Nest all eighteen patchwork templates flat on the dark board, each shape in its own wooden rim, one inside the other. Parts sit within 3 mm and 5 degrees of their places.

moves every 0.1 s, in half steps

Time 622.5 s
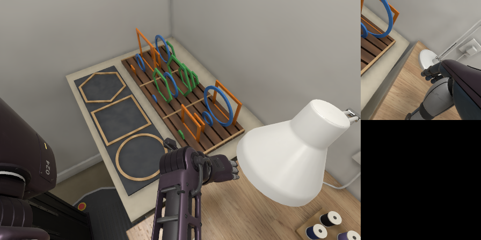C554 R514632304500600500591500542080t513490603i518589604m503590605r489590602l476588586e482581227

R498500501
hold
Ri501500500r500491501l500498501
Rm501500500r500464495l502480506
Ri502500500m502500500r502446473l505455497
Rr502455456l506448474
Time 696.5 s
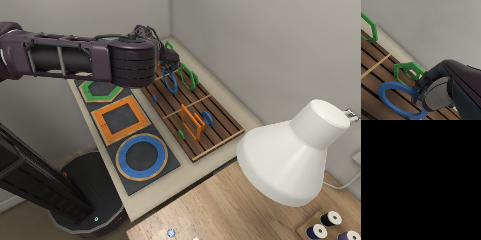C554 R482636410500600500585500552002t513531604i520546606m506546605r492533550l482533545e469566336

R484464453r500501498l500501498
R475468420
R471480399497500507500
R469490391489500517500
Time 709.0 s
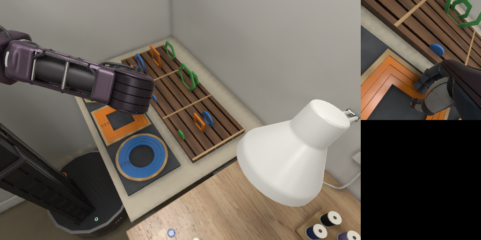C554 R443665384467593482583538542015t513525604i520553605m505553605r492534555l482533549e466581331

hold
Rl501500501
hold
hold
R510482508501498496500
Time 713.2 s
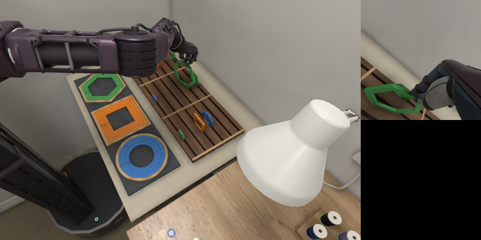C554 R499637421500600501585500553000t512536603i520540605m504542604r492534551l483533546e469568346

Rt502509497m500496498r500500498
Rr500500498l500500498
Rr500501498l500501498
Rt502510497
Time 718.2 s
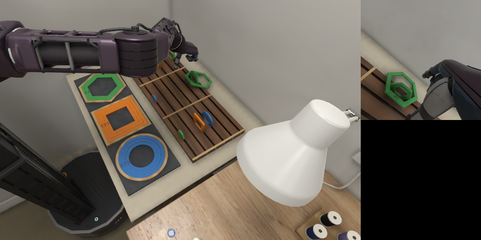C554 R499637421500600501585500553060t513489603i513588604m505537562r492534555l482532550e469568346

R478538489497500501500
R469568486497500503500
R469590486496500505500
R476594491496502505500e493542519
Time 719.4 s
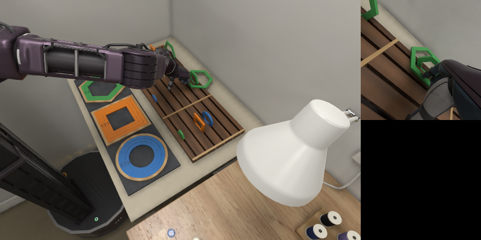C554 R492664417496600497585505552060t513489603i513588604m505537562r492534555l482532550e467581350

hold
hold
hold
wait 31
R498500499
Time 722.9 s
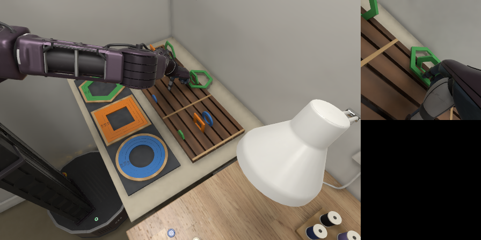C554 R492664417496600497585505552060t513489603i513588604m505537562r492534555l482532550e467581350

hold
R496502499
R494502498
R489502496
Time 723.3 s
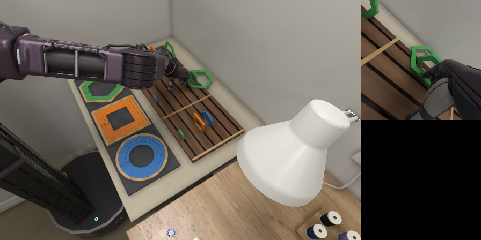C554 R492664417496600497585505552060t513489603i513588604m505537562r492534555l482532550e467582350

R485502494
R482502491
R481502488
R479500488
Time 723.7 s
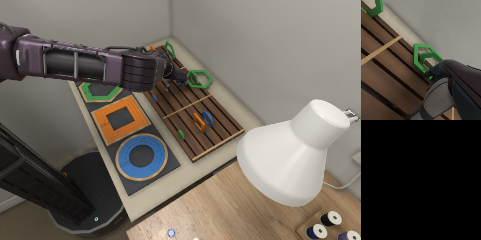C554 R489665415496600497585505552060t513489603i513588604m505537562r492534555l482532550e467582348

R479500488
R482500491
R485502494
hold
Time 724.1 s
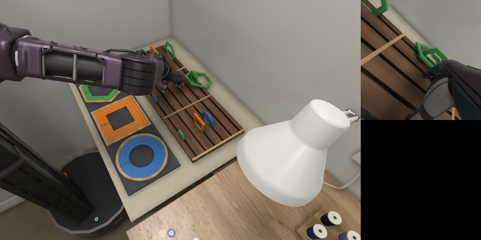C554 R486665414496600497585505552060t513489603i513588604m505537562r492534555l482532550e467583346

hold
hold
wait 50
R498496499
R499484502
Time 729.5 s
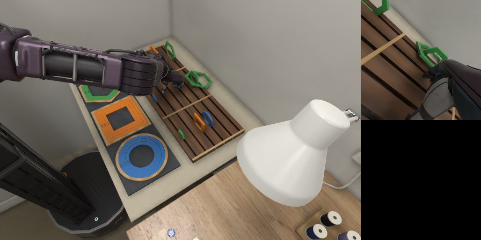C554 R486665413496600497585505552060t513489603i513588604m505537562r492534555l482532550e467583345

R505470504501500498500
R524460516
R541462527503498497500
R542484529
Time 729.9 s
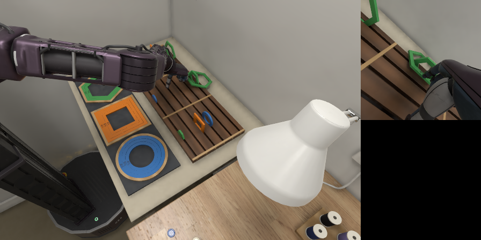C554 R491658417497600498585503552060t513489603i513588604m505537562r492534555l482532550e468580346

R533508521
R515520510
R505522504
R498520499e498508512
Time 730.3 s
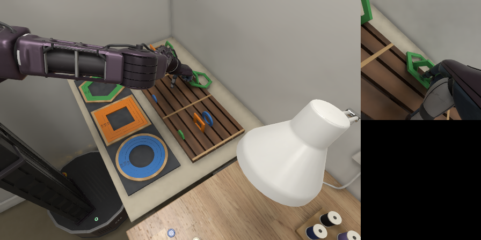C554 R495662419497600499585503553060t513489603i513588604m505537562r492534555l482532550e467582349

R496518500
R496514499
R493512497
R489506496
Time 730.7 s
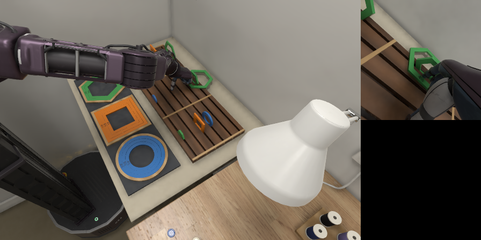C554 R494665419497600499585503553060t513489603i513588604m505537562r492534555l482532550e467583351

R484502492
R479500488
R477498487
R475498486
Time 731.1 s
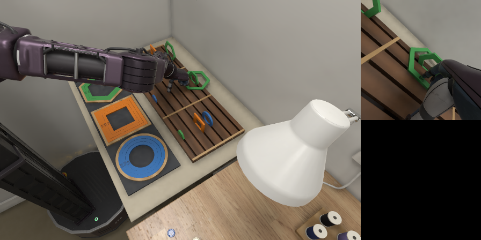C554 R491665417497600499585503553060t513489603i513588604m505537562r492534555l482532550e467583348

R476498489
R482498491
R488498493
R494492498
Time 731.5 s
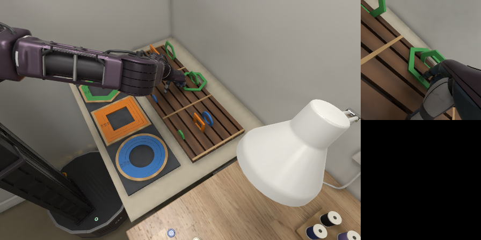C554 R488665415497600499585503553060t513489603i513588604m505537562r492534555l482532550e467583346

R499486502t500507501i500494501
R503484503501502498500t500512499i499489496
R505490504t500515493i500488492
R506494507t500513488i500491489
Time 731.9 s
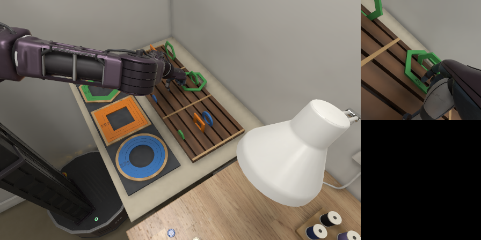C554 R489663415498600499586502552040t513503601i513574600m505537562r492534555l482532550e467582345

R508496507500502500500t500510488i501492488
R506496507500504500500t501510492i501490493
R507498505501504498500t501511496i501489496
R507498505t501509499i501490500
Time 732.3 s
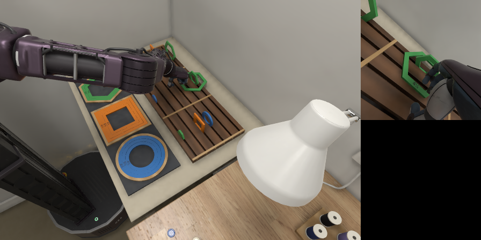C554 R491663416498600499587502550021t514516591i514563591m505537562r492534555l482532550e467582347

R507498505501502498500t500504500i500495500
R506498507i500496500
R506498507501502498500t500499500
R506498507501502498500t500501500
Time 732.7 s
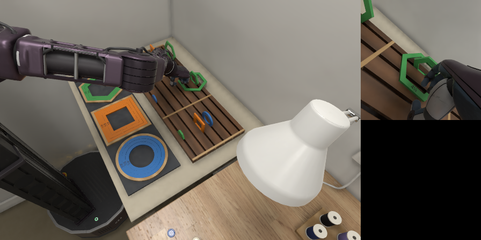C554 R492663418499600500587501549017t514518591i514558592m505537562r492534555l482532550e467583348

R507498505501504498500t500503500
R507498505t500502499i500497499
R507500505t500503500i500499500
R506500507500502500500t500502499i500498499
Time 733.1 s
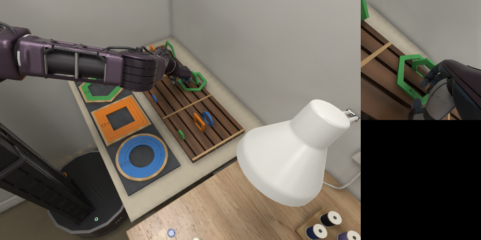C554 R494663419500600500588500548013t514521590i514556591m505537562r492534555l482532550e467583349

R506498507t501501500i500501500
R503498503501502498500
Re501494503
hold
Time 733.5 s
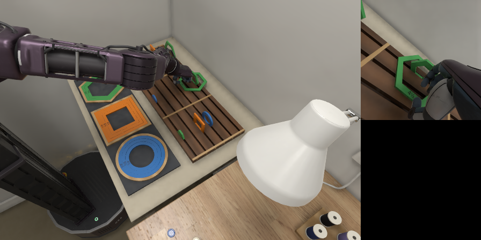C554 R495663419500600501589500547013t515522590i514557591m505537562r492534555l482532550e467583350

hold
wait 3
R497502501
R497508501
R497512501
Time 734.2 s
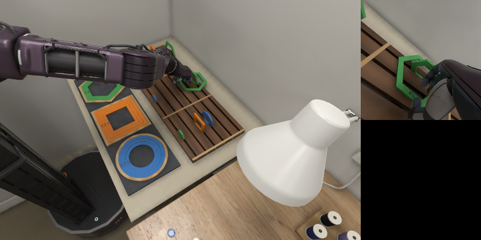C554 R495663419500600500589500547013t515522590i514557591m505537562r492534555l482532550e467583351

R497512501499502502500
R497510503
R497510503
R497510501
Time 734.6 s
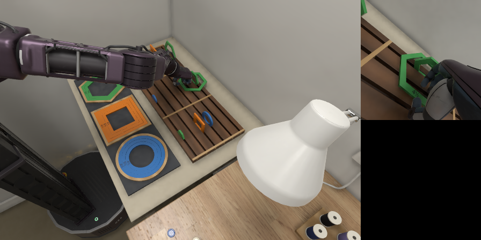C554 R495666420499600500589501546013t515522590i514557591m505537562r492534555l482532550e466585352

R497510501
R497510501
R497510501
R498508499
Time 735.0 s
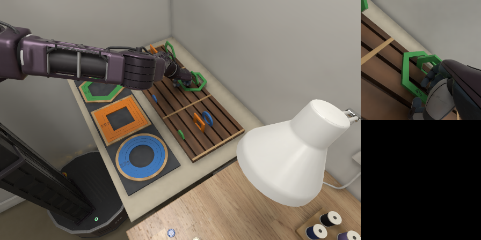C554 R495668420499600500589501546013t515522590i514557591m505537562r492534555l482532550e466586353

R498506499
hold
hold
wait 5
Rt500505500i500496500
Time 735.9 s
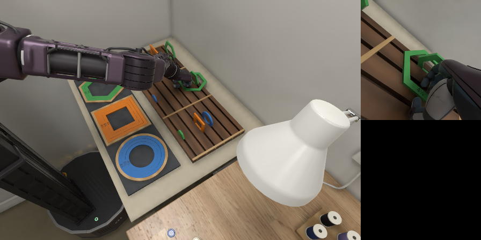C554 R495669420499600500589501546013t515522590i514557591m505537562r492534555l482532550e465587354

hold
Ri501496500
Ri501496500
Rt500501500i501496500
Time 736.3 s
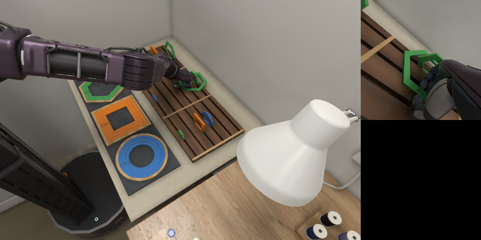C554 R495669420499600500589501546006t515526590i515553591m505537562r492534555l482532550e465587353

Rt500501500i500496500
Rt500496500i500496500
Ri500496500
R496498499t500502499i500498499
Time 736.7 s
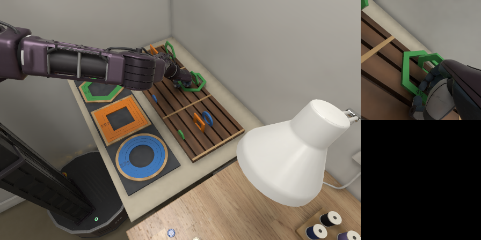C554 R495669420499600500589501546006t515524590i515548591m505537562r492534555l482532550e465587353

Rt501510496i501494496m500500498r500500498l501501498
Rt501515494i502490493m500500497
R497498501r500500497
Rt501513494i502488493m500500497l500500498
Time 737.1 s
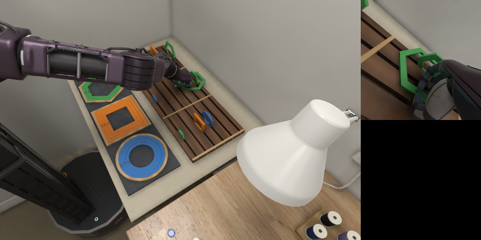C554 R495669420499600500589501546002t515528590i519548591m505537559r492534553l482533548e465587353

Rm500500497r500500498
Rr500500498l500500498
Rm500500497r500500498l501501498
hold
Rm500500498r500500498l500500498
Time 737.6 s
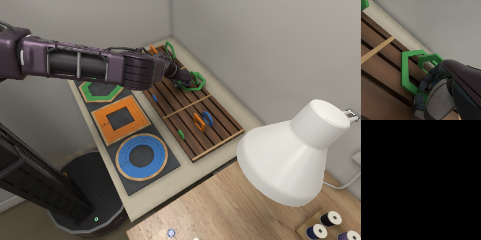C554 R495669420499600500589501546002t514528590i516548591m505537555r492534550l483534545e465587353

Rm500500498r500500498l500500498
hold
R498494499
R498486499t503513493m500501499r500501499l500501499
R497478501
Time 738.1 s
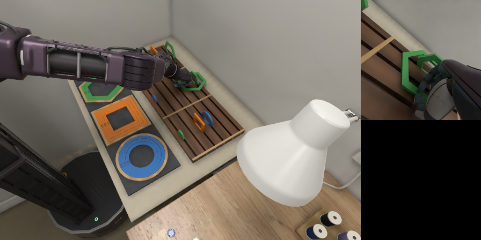C554 R495668420499600500589501546002t514528590i516548592m505537554r492534548l482534543e466586353

R499472502
R499464502
R501458503r499501499
R501448503
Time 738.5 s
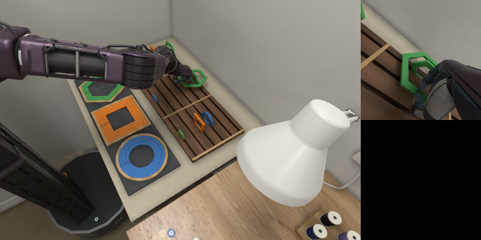C554 R495663420499600500589501546003t514528590i515548592m505538553r492534548l482535543e467583351

R499442502498500499500e510462491
R497442501
R496446500
R496454500
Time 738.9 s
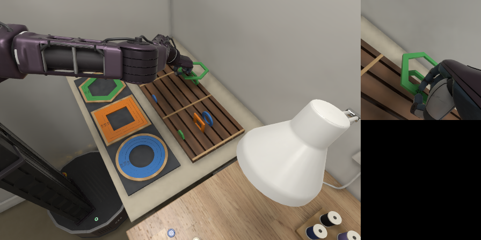C554 R496651420500600499589501546003t515528590i515548592m505538553r491535547l482535543e468576349

R498464499
R498480499
R497490501
hold
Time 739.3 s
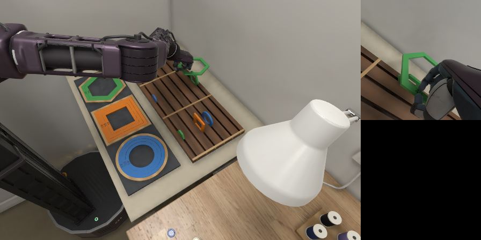C554 R496646420499600499589501546003t515528590i515548592m505538553r491535547l482535543e469574348

hold
hold
R477490498500494500500
R455484493501486498500
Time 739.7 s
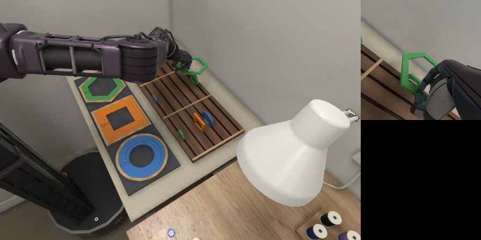C554 R493645420499600499588501548003t515528590i515548592m505538553r491535547l482535543e469574347

R425478490501476498500
R402476488500468500500
R390478485500466500500e501486470
R385480485500464500500
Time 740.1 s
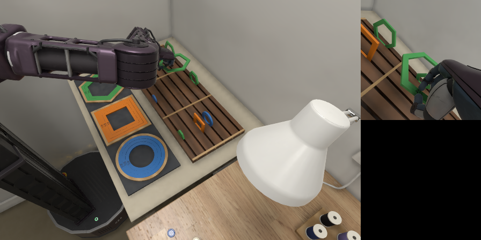C554 R477641418501600500578500563003t515528590i515548592m505538553r491535547l482535543e469572341

R385484485499464502500
R387488486499464502500
R385492485499464502500
R384496485500464500500
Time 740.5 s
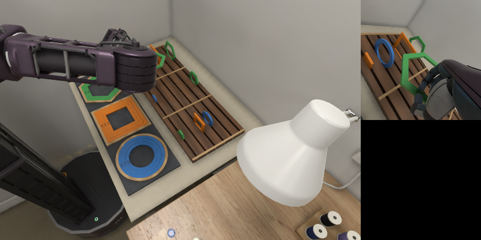C554 R452639415500600500558500582003t515528590i515548592m505538553r491535547l482535543e469572339

R384500485500464500500e500508517
R385506485499464502500
R387510488499464502500
R389518487500464500500
